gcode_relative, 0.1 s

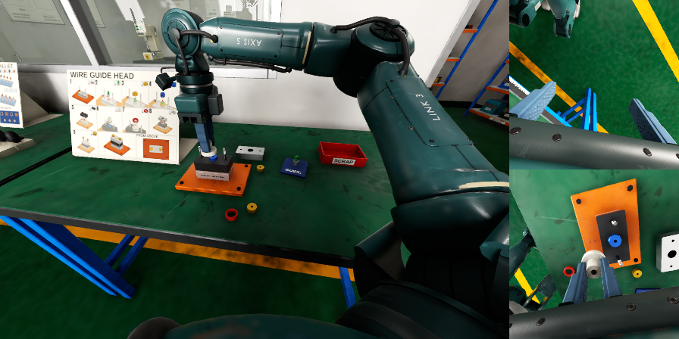R 484 -113 145, 0 0 -100, 80 -59 0, 20. L 264 387 240, 0 0 -100, 0 100 0, 110. Base. Head -28 37. Camera 106 -41 344, 71 -37 -60, -47 -88 0

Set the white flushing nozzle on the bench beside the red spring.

T1 G91 G1 X-16.2 Y6.2 Z-6.4 A0.0 B0.0 C0.0 S0.0
